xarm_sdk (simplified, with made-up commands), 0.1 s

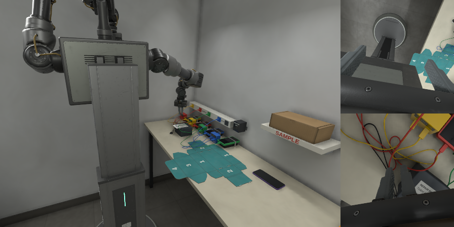R 450 -649 152, 15 -14 -98, -68 -74 0, 14. L 260 -58 640, 0 0 -100, 0 -100 0, 110. Base. Camera -855 106 653, 85 -42 -32, -44 -90 3
right.set_servo_cartesian([449.8, -648.5, 152.0, 179.8, -11.9, -42.6])
right.set_gripper_position(106)
left.set_servo_cartesian([259.6, -58.1, 639.6, -179.9, 0.0, 0.0])
left.set_gripper_position(850)
base.move(0.0, 0.0, 0.0)

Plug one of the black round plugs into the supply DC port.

right.set_servo_cartesian([488.7, -620.8, 107.7, 179.7, -11.4, -28.5])
left.set_servo_cartesian([260.2, -58.4, 639.3, -179.9, 0.1, 0.0])
